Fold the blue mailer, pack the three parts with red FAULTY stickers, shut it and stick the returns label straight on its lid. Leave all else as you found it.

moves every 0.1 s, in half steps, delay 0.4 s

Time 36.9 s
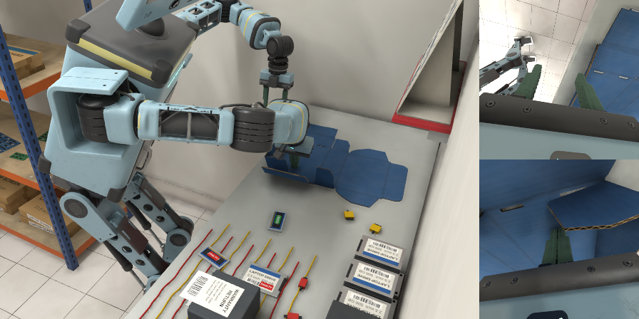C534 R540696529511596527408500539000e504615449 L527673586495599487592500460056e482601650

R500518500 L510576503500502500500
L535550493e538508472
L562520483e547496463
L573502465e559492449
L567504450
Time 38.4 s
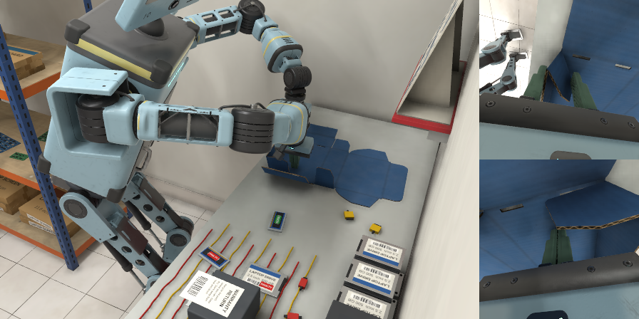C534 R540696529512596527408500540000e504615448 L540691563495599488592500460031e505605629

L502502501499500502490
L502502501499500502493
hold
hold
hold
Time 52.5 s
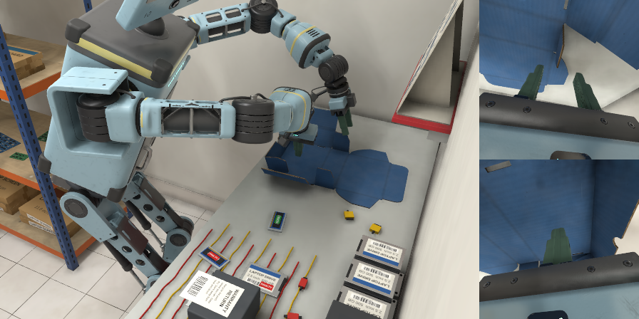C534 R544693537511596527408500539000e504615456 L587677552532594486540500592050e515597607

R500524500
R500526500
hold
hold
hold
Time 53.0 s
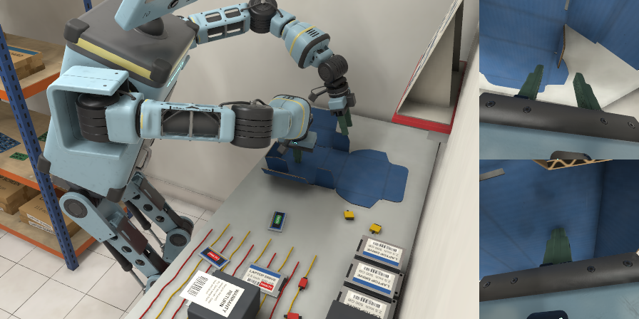C534 R544696537511595527408500539000e504617457 L587676552532594486540500592050e516597607

hold
L506502501
hold
L505502503
L504502502
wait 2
L511524496
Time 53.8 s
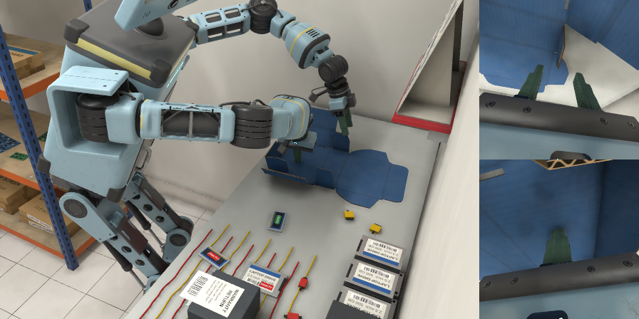C534 R544696537511596527408500539000e504617457 L587677552532594486540500592050e516597606

R503526499 L518544491
L521554488
L524552487
L520546490
L515536492
L511520496
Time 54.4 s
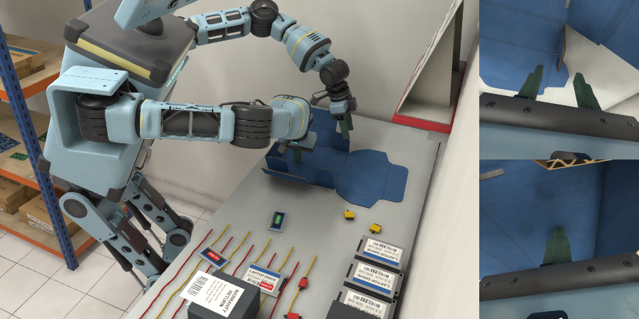C534 R544696537511596527408500539000e504617457 L589682550531594486540500592050e517603603

hold
hold
L502502501500500500496
hold
L504502502500500500496
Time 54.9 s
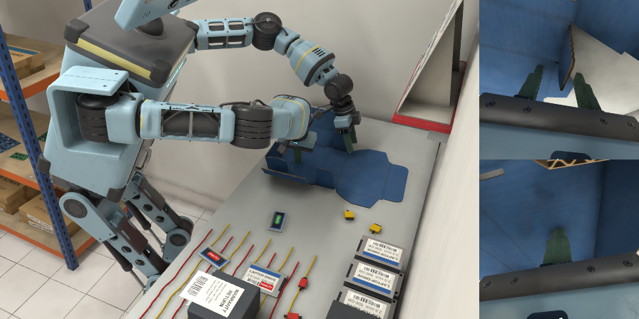C534 R544696537511596527408499539000e504617457 L592691548532594486540500592050e519609598

hold
L504502502500500500496
hold
L504502502499500502496
hold
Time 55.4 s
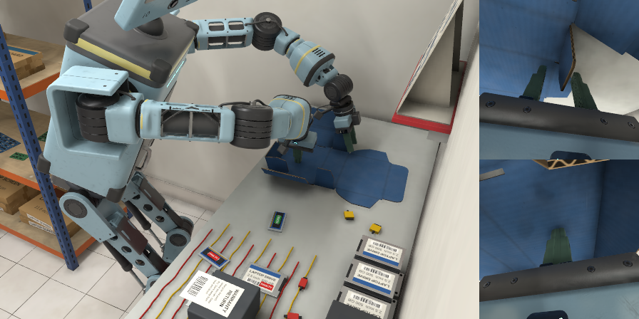C534 R544696537511596527408499539000e504617457 L592691548532594486540500592042e519609599

L503504499500500500496
L503504499
L504504500502500501496
hold
L502504501500500500496
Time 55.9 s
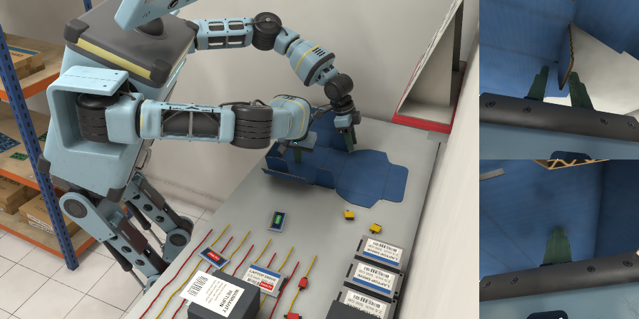C534 R544696537511596527408499539000e504617457 L592691549532594486540500592030e519609599

L502502501
L504502502500500500496
hold
L503504499499500502496
hold
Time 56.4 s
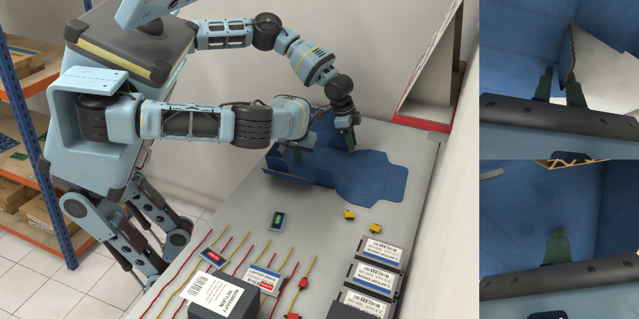C534 R544696537511596527408499539000e504617457 L592691548532594486540500592022e519609598

L504502502500500500497
L504502502
L504504502500500500497
Le502496496
L504504502500500500497
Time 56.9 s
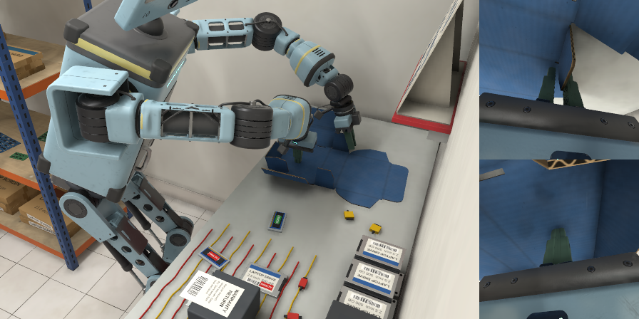C534 R544696537511596527408499539000e504617457 L592691548531594486540500592011e519609598

hold
hold
hold
L503502504
L493490510499500497506
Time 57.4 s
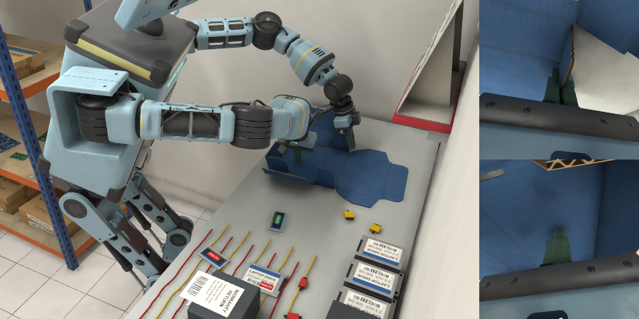C534 R544696537511595528408500539000e504618457 L592691548532594486540500591003e519608598

L481476515497500492500e487482549
L470468516495502491500
L463472515495502493500
L459482516496500494506e478480554
L454490513496500494500e477498556
L450504516496502494500e475504555
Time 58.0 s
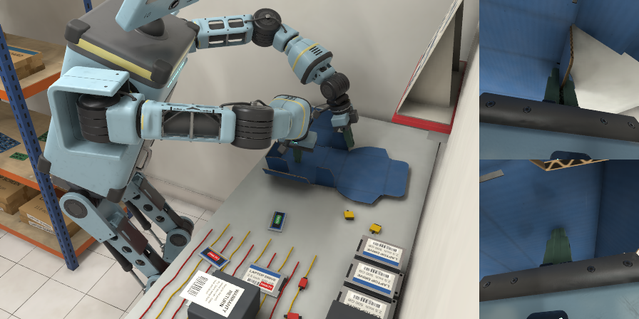C534 R544696537511595528408499539000e504617457 L590688550537592484540500592003e516605607

L445518517495502496500e475506550
L445532517495502497500e475510546
L447542517495502497500
L450554516496504498500
L453564515498504499500
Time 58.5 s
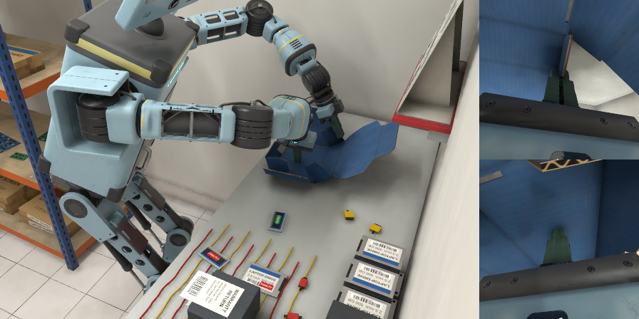C534 R543696537511595528408499539000e504618457 L581683555548586481540498592003e510603620

L469554509
L487536500
L497522496503502504500
L498520495
hold
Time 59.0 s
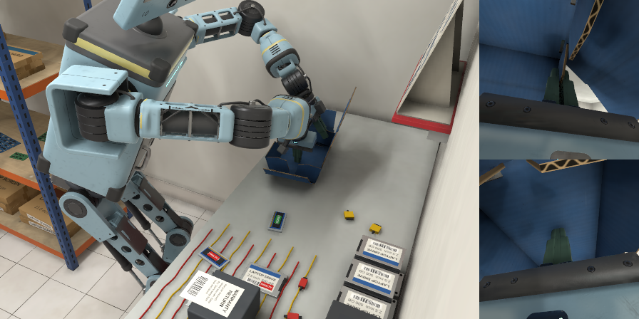C534 R543696537511595528408499539000e504618457 L570689559554581477540500592003e504609630

hold
R502488492495500502540 L498516499
R501450489489500504540 L499512502
R500416496489498504540e502438501 L500510504
R495412493489498504540
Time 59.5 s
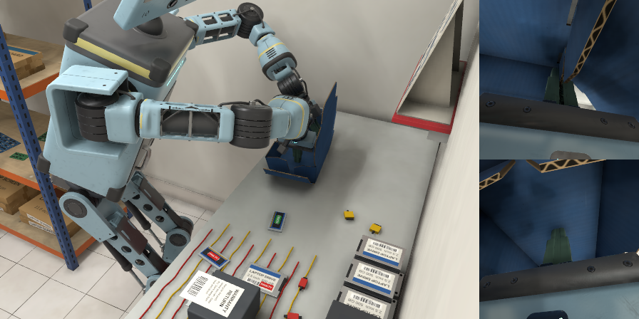C534 R543696537511595528408499539000e504618457 L569690560554581477540500592003e504609630

R488428474491498505540
R485446453491498505540 L499510502
R479472434491498505537
R474494425491498505500e493478441
R475520428491500505500e492490447
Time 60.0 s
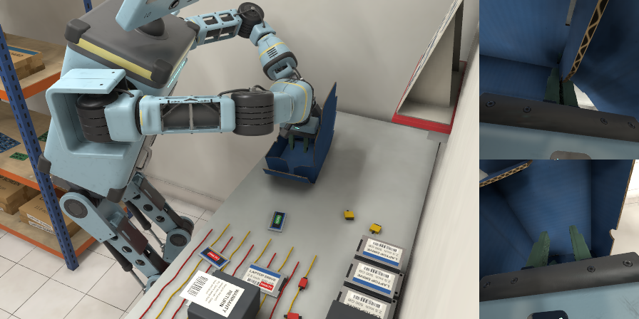C534 R542680535508598520407500538048e504605455 L569690560553581476541500591003e504609630

R480534441491500505500e495504464
R488538465494498504500e498514481
R495534487e501512498
R501520498e501506503
R499516502497500501496e502508505
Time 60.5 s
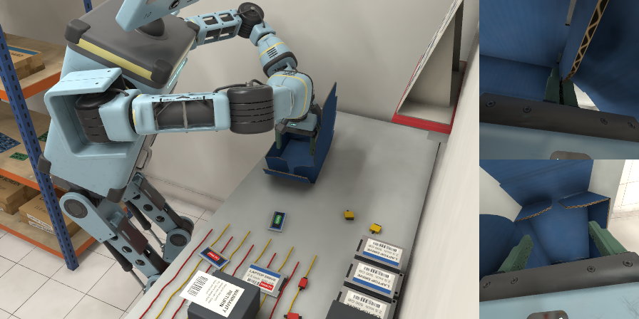C534 R537677516505599512407500537092e503600442 L569690560553581476541500591003e504609630

R499518502
R499520502498500499496
R499522502498500499496
R499524502498500499496
R499524502498500499496
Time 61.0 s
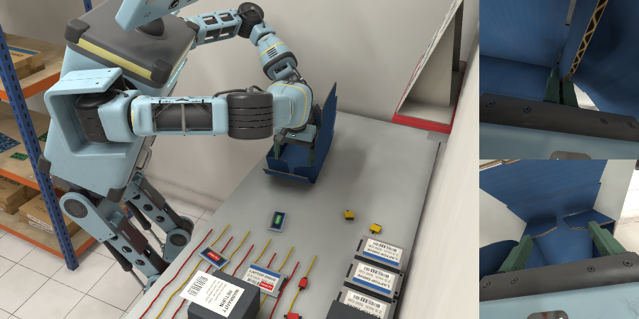C534 R536681513503599510407499536087e503602441 L569690560553581476541500591003e504609631

R499522502498500499496
R499520502498498499496
R498520504500498500496
R496518503
R496518503499500502496
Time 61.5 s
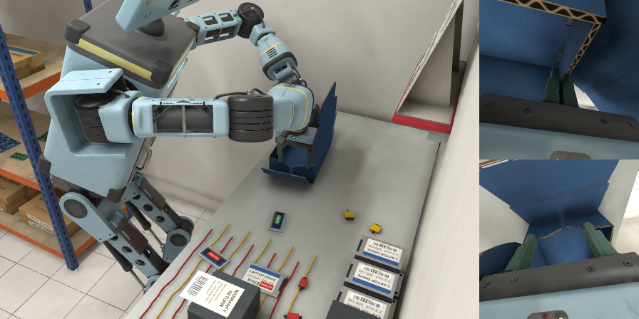C534 R537682513503599510407500537075e503603441 L569690560553581476541500591003e504609631

hold
R496518503501500503496
hold
R496518503500500504497 L501508503501500503515
L502502501
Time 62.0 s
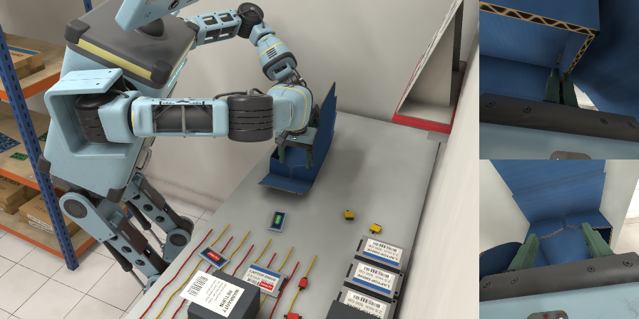C534 R538683513505599510407501536070e503603441 L569691560553581476541500591003e504609631

L502486501501500503500e502482496
R496518503 L489450508497500510500e487460514
L478418518495500520500e470456534
L466404524492502525500e462462541
L464412529494502526496e461466539
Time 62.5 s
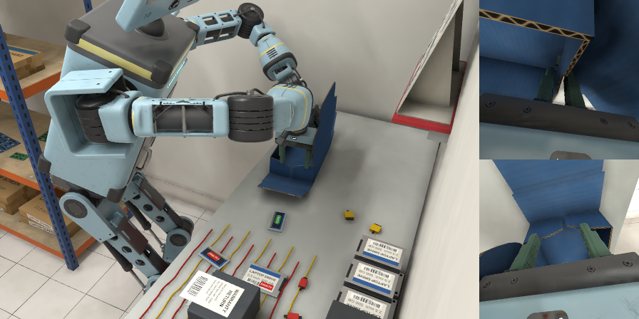C534 R538683513504599510407501537066e503603441 L569691560552582476541500591018e504608630

L482428551494502526500
L504456578494502526496
L523488594492502525500
L536510595492502525497
L537536587494502526500
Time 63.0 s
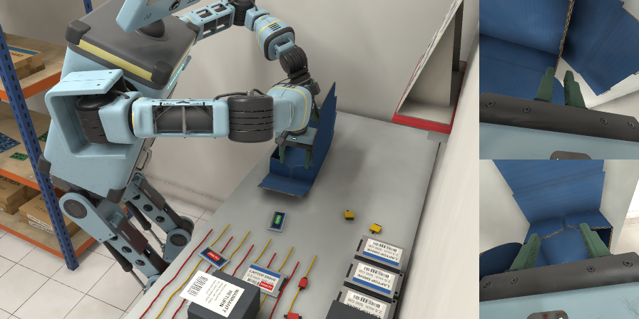C534 R538683513505599510407501537066e503603441 L561669566537589472541512591014e494598640

L532558571495502524497e528526478
L518584540496502518500e530530475
L506594514497502512500e528536476
L499566502
L503522499
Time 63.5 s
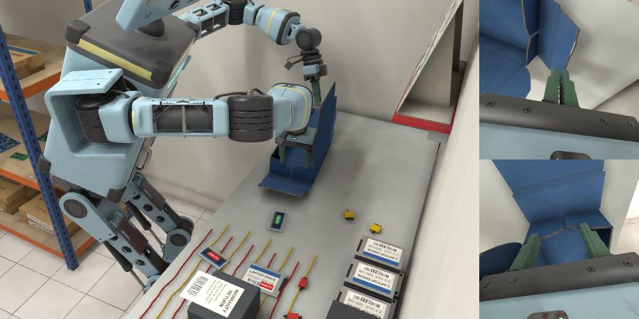C534 R538683513505599510407501537066e503603441 L568670590515592465537528588000e493604642

hold
hold
hold
hold
L500502500
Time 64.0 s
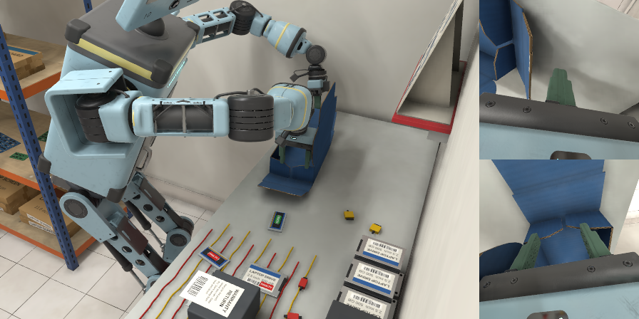C534 R538683513505599510407501537066e503603441 L569685593507592463536533587000e497609639

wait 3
L501496476494502504500
L501492453486504506500
R496518503501498503500 L495490455482504509500
L492484467482502509500
L486476464478500509500
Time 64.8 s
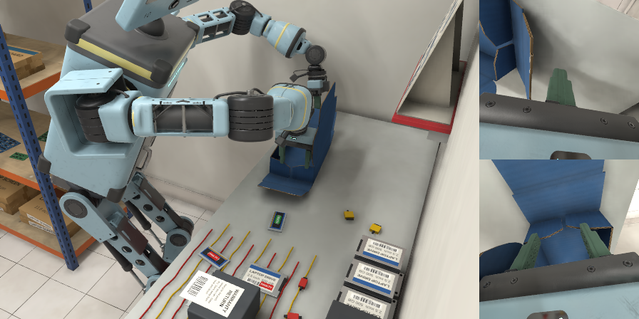C534 R538683513505599510407501537066e503603441 L569684591507592461536534587000e497609638

L482472455472500511520
L478476449471500515500
L477488447471500515537e502514496
L477500447474500512500
L474508440480500508519
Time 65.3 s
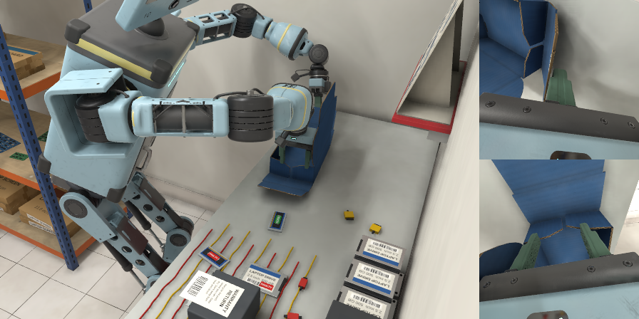C534 R538683513505599510407501537066e503603441 L566679580498582443534554577003e498612637

L474518434491498500500
L485520439503494490497
L491518451512492484500
L495512464521494479496e502468501
L500512473528494476500
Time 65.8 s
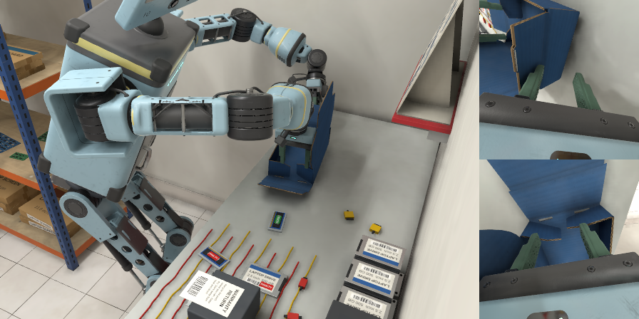C534 R538682512505599508407502537066e503602441 L561678568494570429529570566048e498615638

L504510482528492474496
L510508494528492474500
L507512495528494474500
L504516493528496474500e507482490
L501518489527496473500e510504489
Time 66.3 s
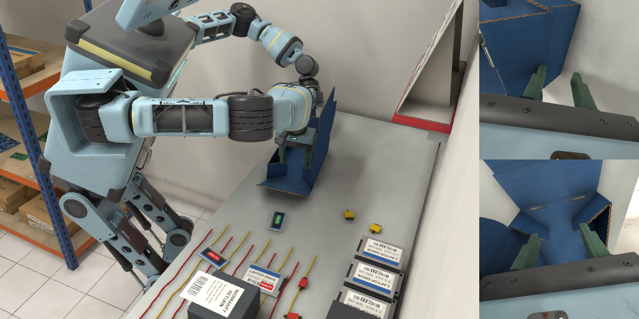C534 R537683513504600509407500536065e503603441 L560681561513581443535550580037e498608638

L502524487527496473500e514508485
L503530488528498474500e524508474
L507532486528500474500
L510540489529502472500
R507504499500500500500 L507504499500500500500
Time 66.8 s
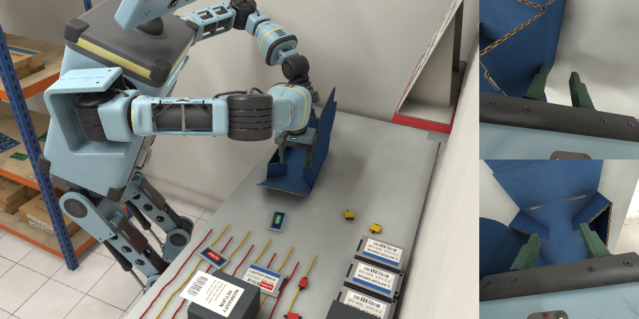C534 R537683513504599509407501537065e503603441 L561681561537586465539520590035e499604637

hold
hold
hold
L502506501502500496497
hold
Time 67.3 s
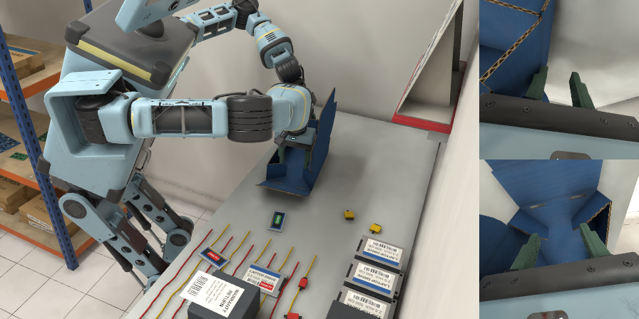C534 R538683512505599509407501537065e503603441 L562680560543586473539509592036e500602635

hold
hold
hold
hold
hold
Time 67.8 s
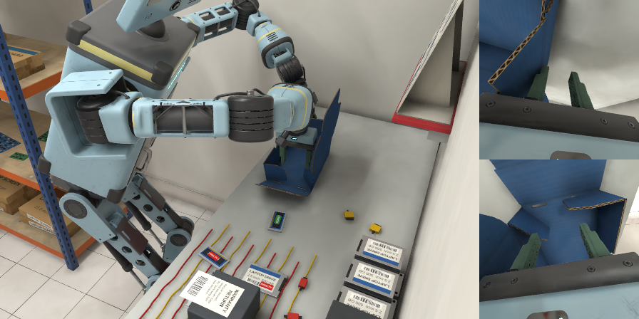C534 R538683512505599509407502537065e503603441 L562680560544586473539509592034e500603635

R498512504 L504488506492502512506
R498518504 L504468506482504523510
R496522503 L501452498477504524500
R497524501 L494454490478504523500
L491472482484502514500
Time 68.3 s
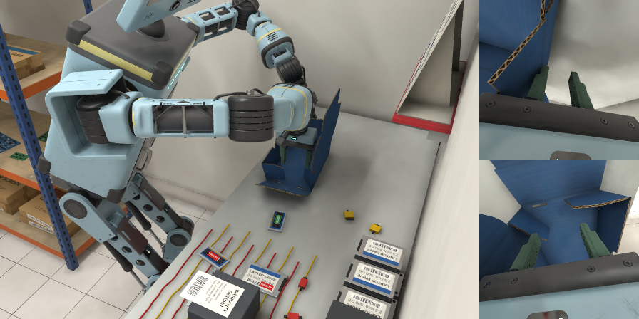C534 R538683512506599509407502537065e503603441 L562680560540587471539512591034e500602635

R497522501 L491496478492502507500
L490512475
L490516475497500501503e510498489
L488522479e511496487
L491526482500500500500e511502487
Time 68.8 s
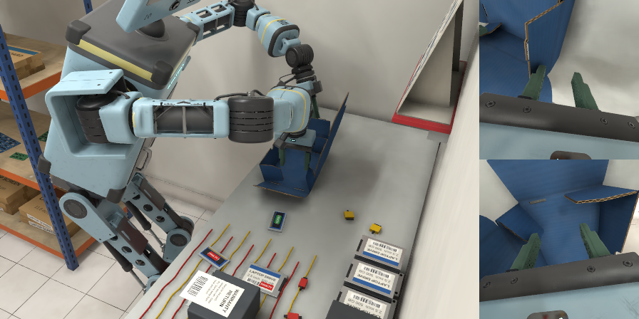C534 R538686512505599509407502537065e503605441 L560671558525586456538533586044e498601638

L494532486
L497532492
L499522497
L500506500
hold
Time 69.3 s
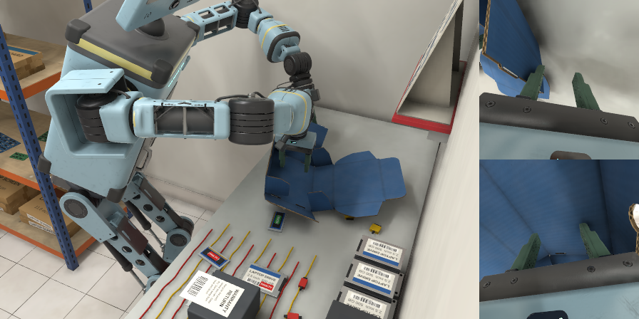C534 R538686513505599509407501537065e503605442 L558677552525586455538534586047e501602634

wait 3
L499500502
hold
hold
L498500499
hold
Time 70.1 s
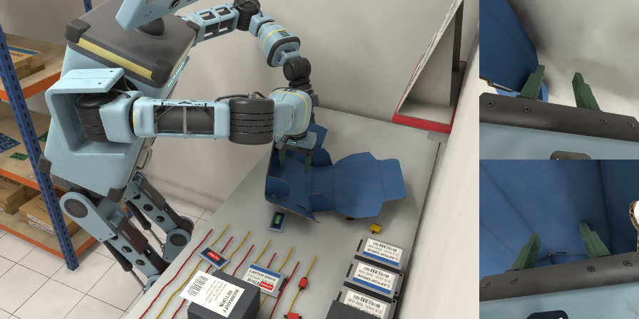C534 R538686513505599509407501537065e503605442 L558680552525586455538534586047e501603634

L500500500
R500504500503496499500 L505488512
R498514504510490498500 L518458536
R496524507515484496500 L530430553505500498500
R497530514518482495500 L536414549518502495500
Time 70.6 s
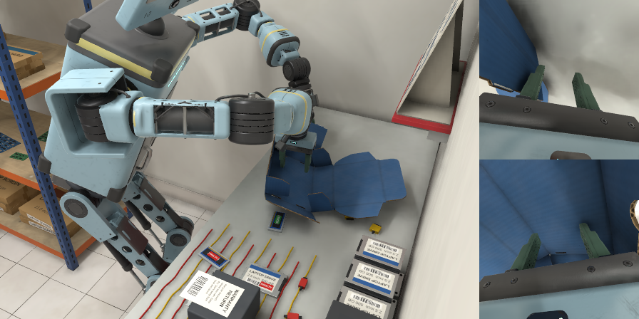C534 R538686513505599509407501537065e503605442 L557679552525586455538534586047e501603634

R501532521518484495500e500520491 L539424530525502494503e507450481
R505530527515488496500e501534498 L541460507525502494500
R508526529512492497500e500538504 L544490497522502495500
R514518531507500499500 L544498492520502496500
R518514536503508499500 L542500492521502494500
